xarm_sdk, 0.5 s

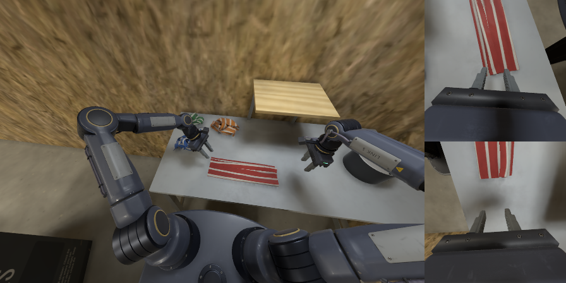R 414 -364 166, -1 0 -100, 100 1 -1, 43. L 460 87 88, -18 -56 -81, -95 31 0, 38. Base. Head 8 52. Camera 47 10 729, 61 9 -79, 14 -99 0
right.set_servo_cartesian([413.5, -363.6, 165.9, -179.5, -0.2, 90.5])
right.set_gripper_position(332)
left.set_servo_cartesian([460.2, 86.8, 88.1, -179.8, -36.0, -108.2])
left.set_gripper_position(293)
base.move(0.0, 0.0, 0.0)
head.move(8.0, 52.0)

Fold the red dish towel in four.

right.set_servo_cartesian([410.1, -369.3, 171.2, -179.8, -0.1, 90.5])
left.set_servo_cartesian([451.9, 86.7, 101.9, -168.5, -24.4, -127.1])
left.set_gripper_position(316)
base.move(0.0, 0.1, 0.0)
head.move(7.9, 51.9)
